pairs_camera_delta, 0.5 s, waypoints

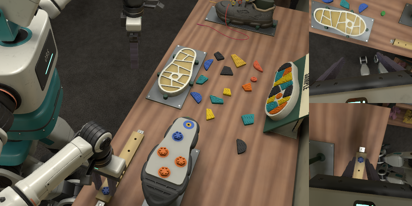R -147 256 931, -2 68 73, -93 -29 24, 37. L -71 -183 1135, -2 68 74, 1 74 -68, 128. Base. Camera 897, 2 -68 -74

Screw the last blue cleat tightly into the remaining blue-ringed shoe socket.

R: position x=-1 y=+6 z=+6 rotation rx=+0.0 ry=+0.1 rz=-0.1 grip=-22 | L: position x=+0 y=-1 z=+0 rotation rx=+0.1 ry=+0.1 rz=-0.1 | base forward=+0 left=+0 turn_left=+0.0
